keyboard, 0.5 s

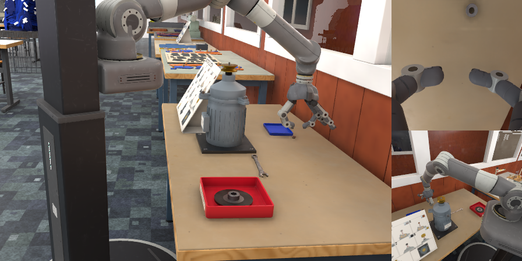R 411 417 1381, 0 100 0, 99 0 14, 32, tips 0 -29 158, 30 122 159, 0 26 160, -30 124 157. Base. Camera 488, 1 31 95, 100 -4 0

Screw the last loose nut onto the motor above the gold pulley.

> d8 f23 w70 x1
